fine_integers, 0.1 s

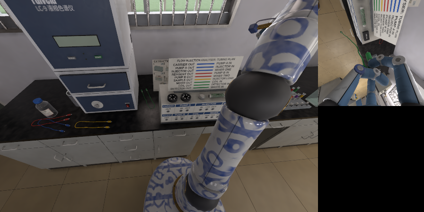R 449 -319 576, 38 -32 -87, 67 -56 49, 13, tips 0 29 102, 7 -2 126, -6 4 128. Base. Head -5 47. Camera 20 145 749, 68 -6 -73, -9 -100 0
44920,-31889,57591,24069,11269,3013,1254,0,2852,10208,697,-175,12619,-570,424,12754,0,0,0,-865,8210

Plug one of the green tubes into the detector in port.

44877,-31957,57590,24075,11269,3019,1326,0,2846,10158,-745,-39,11484,837,81,11574,63,-4383,0,-869,8211
